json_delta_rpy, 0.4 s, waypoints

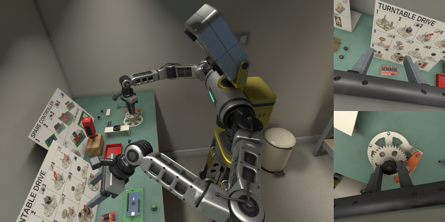R 517 -353 87, 0 0 -100, 68 -74 0, 31. L 556 356 327, 75 7 -66, 9 -100 0, 66. Base. Camera 330 731 902, -3 -79 -61, -100 8 -6

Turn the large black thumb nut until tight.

{"right": {"position": {"x": 0.8, "y": 0.1, "z": -0.1}, "rotation": {"roll": 0.6, "pitch": -0.4, "yaw": -48.3}, "grip": 0.00}, "left": {"position": {"x": 0.3, "y": 0.1, "z": 0.0}}}
